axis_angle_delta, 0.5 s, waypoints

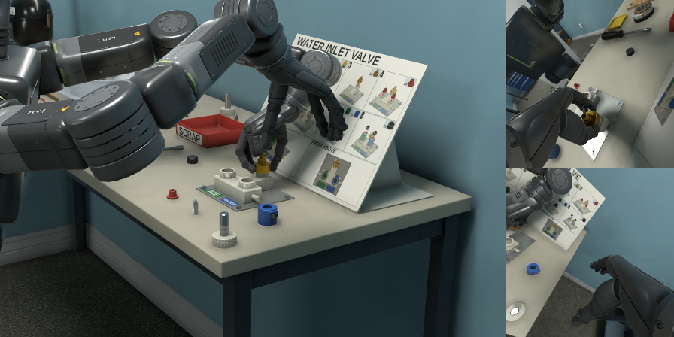R 532 -205 201, 0 0 -100, 92 38 0, 96, tips 15 -12 123, 21 106 124, 4 106 125, -13 107 122, -28 104 102. L 533 108 54, -1 0 -100, 99 -11 -1, 25, tips 15 -27 124, 25 -66 126, 6 -68 126, -10 -43 56, -22 -42 51. Camera 261 -1452 564, 15 94 -31, 99 -16 1

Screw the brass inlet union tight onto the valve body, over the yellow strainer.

right position: 0.1 0.0 0.0; rotation: 0.18 0.95 -0.25 0.3
left position: 0.0 0.0 0.0; rotation: 0.00 0.01 -1.00 8.7; gripper: 1.1; thumb: 0.0 -1.5 -0.4; index: -0.2 1.3 -0.3; middle: 0.0 1.0 -0.3; ring: 0.0 0.0 0.0; little: 0.0 0.0 0.0
